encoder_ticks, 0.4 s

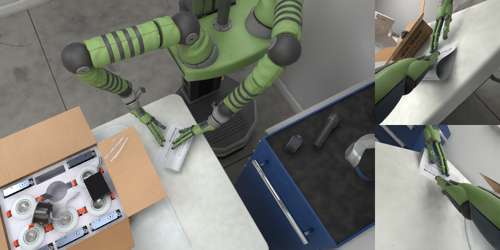R joints 88 56 -11 127 -83 -59 -39, 154 -498 720, 23 -8 -97, 94 26 21, 30, tips 63 122 84, 27 162 112, 4 174 119. L joints -41 86 6 102 -22 -31 -43, 335 -306 740, 22 -17 -96, 18 98 -13, 31, tips 63 -122 85, 27 -162 112, 4 -174 119. Torso joints 578. Camera 768 -586 2061, -37 19 -91, 46 89 0
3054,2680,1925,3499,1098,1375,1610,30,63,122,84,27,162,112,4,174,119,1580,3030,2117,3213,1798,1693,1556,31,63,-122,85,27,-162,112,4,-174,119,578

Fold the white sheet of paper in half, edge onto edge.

3072,2643,1915,3528,1092,1387,1608,26,63,122,84,27,163,113,7,165,128,1578,3030,2117,3214,1800,1692,1556,31,63,-122,85,27,-162,113,4,-173,119,577
